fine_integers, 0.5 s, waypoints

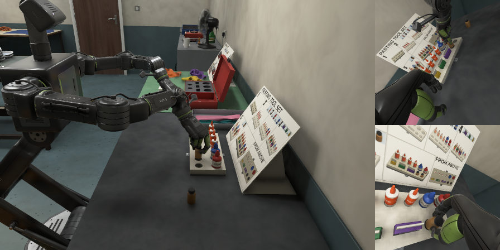R 615 -115 76, -1 4 -100, 81 -59 -3, 21, tips 14 30 124, 23 65 125, 7 66 125, -10 43 56, -22 41 51. L 495 160 132, 2 -2 -100, -77 64 -3, 33, tips 15 -23 125, 24 -71 125, 6 -72 125, -10 -40 66, -21 -39 59. Base. Camera 542 -1013 620, 3 90 -44, 100 -2 2
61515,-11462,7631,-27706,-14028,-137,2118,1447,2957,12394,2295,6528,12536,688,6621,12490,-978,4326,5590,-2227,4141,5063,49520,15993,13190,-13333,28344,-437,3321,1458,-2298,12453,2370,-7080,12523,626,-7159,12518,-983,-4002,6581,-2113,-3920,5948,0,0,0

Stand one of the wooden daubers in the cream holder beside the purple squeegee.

61656,-11607,7159,-27594,-13959,32,631,1616,4164,12087,2187,5805,12336,689,6183,12354,-986,4344,5586,-2186,4143,5102,49520,15987,13197,-13332,28344,-432,3285,1481,-2370,12454,2368,-7086,12521,623,-7166,12515,-988,-3993,6580,-2087,-3924,5954,-6,1,-1
